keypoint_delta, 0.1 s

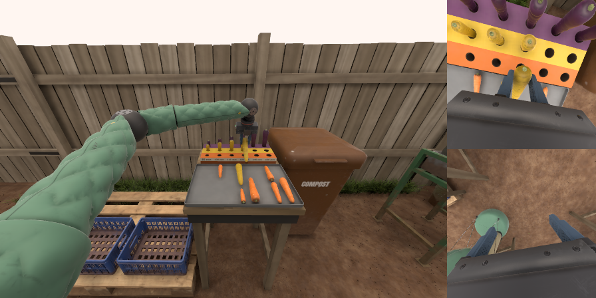R 666 204 140, 0 100 0, 98 0 -21, 110. L 120 355 767, 0 97 24, 100 0 -1, 31. Base. Head 12 27. Camera 498, 0 46 89, 100 0 0

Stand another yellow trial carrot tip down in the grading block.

R500500500 L526489503496488539506488539 B500500500
